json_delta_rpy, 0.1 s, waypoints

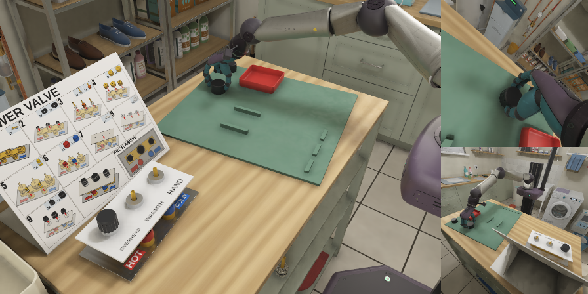R 801 -93 895, 0 0 -100, 100 9 0, 47, tips 15 15 124, 24 77 125, 7 77 126, -10 40 66, -21 39 59. Base. Camera 117 830 1577, 45 -62 -64, -81 -59 0

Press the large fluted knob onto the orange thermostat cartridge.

{"arm": {"position": {"x": -1.2, "y": 1.7, "z": 0.0}, "rotation": {"roll": 0.3, "pitch": 0.0, "yaw": 0.4}, "grip": 0.31, "thumb": {"thumb_x": 1.4, "thumb_y": 20.8, "thumb_z": -3.9}, "index": {"index_x": -0.9, "index_y": -9.6, "index_z": -1.4}, "middle": {"middle_x": -1.0, "middle_y": -9.6, "middle_z": -2.9}, "ring": {"ring_x": 0.0, "ring_y": 0.5, "ring_z": -2.0}, "little": {"little_x": 0.0, "little_y": 0.0, "little_z": -2.0}}, "base": {"forward": 0.0, "left": -0.6, "turn_left": 0.0}}
